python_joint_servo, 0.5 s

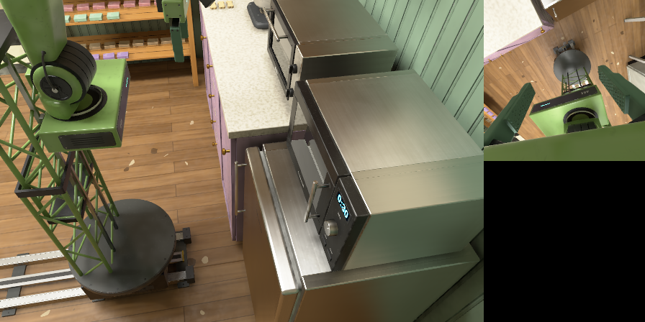R joints 8 0 147 0 34 -1, 391 -44 1288, 0 0 -100, -12 -99 0, 104. Torso joints 816. Camera 436 -907 1796, 9 66 -75, 99 -12 1
arm.servo_j([0.133, -0.007, 2.560, -0.001, 0.593, -0.009])
arm.gripper.move(0.104)
torso.move(0.816)

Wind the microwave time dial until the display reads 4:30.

arm.servo_j([0.133, -0.007, 2.560, -0.002, 0.593, -0.008])
